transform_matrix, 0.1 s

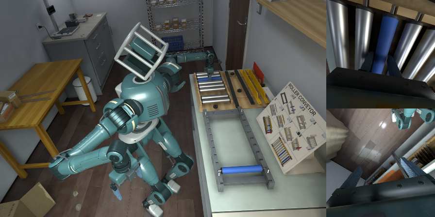R 279 -420 202, 0 0 -100, 0 100 0, 110. L 51 713 36, 0 1 -100, 58 -81 -1, 39. Base. Camera 770 -695 972, -53 59 -61, 79 60 -12
right matrix: -1.000 0.000 0.000 0.279 0.000 1.000 0.000 -0.420 0.000 0.000 -1.000 0.202; gripper: 0.110
left matrix: 0.812 0.584 0.004 0.051 0.584 -0.812 0.011 0.713 0.010 -0.007 -1.000 0.036; gripper: 0.039
base: 0.000 0.000 0.000

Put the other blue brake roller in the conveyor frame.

left gripper: 0.000
